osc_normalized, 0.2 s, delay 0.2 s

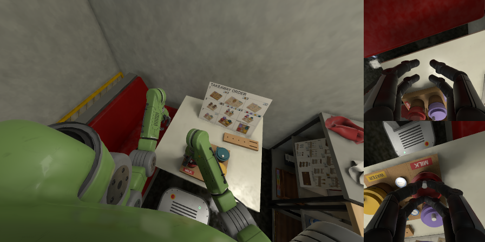R 333 37 125, 0 0 -100, 30 96 0, 6, tips 18 -10 147, 18 12 147, -18 5 145, -18 -6 145. L 473 286 155, 0 0 -100, 92 -39 0, 19, tips 19 18 147, 18 -18 147, -18 -18 147, -18 18 147. Base. Camera 100 24 821, 55 19 -82, 33 -95 0

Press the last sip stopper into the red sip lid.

[0.001, -0.005, 0.010, 0.000, 0.000, 0.000, 1.00, 0.000, -0.076, 0.031, 0.000, 0.119, 0.044, 0.000, 0.088, 0.038, 0.000, -0.088, 0.038, 0.000, 0.000, 0.000, 0.000, 0.000, 0.000, 0.69, 0.000, 0.000, 0.000, 0.000, 0.000, 0.000, 0.000, 0.000, 0.000, 0.000, 0.000, 0.000, 0.000, 0.000, 0.000]
